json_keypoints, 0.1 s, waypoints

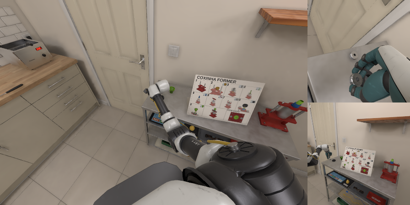R 600 -325 73, 0 0 -100, 98 -19 0, 20, tips 15 28 124, 23 62 125, 5 62 125, -10 41 58, -21 41 53. Base. Head -27 48. Camera 63 -40 698, 59 -30 -75, -45 -89 0
{"arm": {"points": [599.9, -325.0, 193.2, 580.5, -321.8, 73.2, 619.3, -329.2, 73.2], "thumb": [14.7, 27.7, 124.2], "index": [23.4, 62.0, 125.5], "middle": [5.4, 62.4, 125.2], "ring": [-9.6, 40.9, 57.6], "little": [-21.4, 40.9, 52.5]}, "base": [0.0, 0.0, 0.000], "head": [-0.471, 0.838]}

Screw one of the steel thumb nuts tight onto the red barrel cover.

{"arm": {"points": [600.1, -338.6, 221.8, 587.8, -336.5, 101.8, 612.4, -340.9, 101.8], "thumb": [16.8, 48.7, 117.3], "index": [21.6, 50.7, 121.5], "middle": [5.3, 52.2, 121.2], "ring": [-9.6, 41.2, 57.0], "little": [-21.1, 41.1, 52.3]}, "base": [-0.1, 0.2, 0.001]}
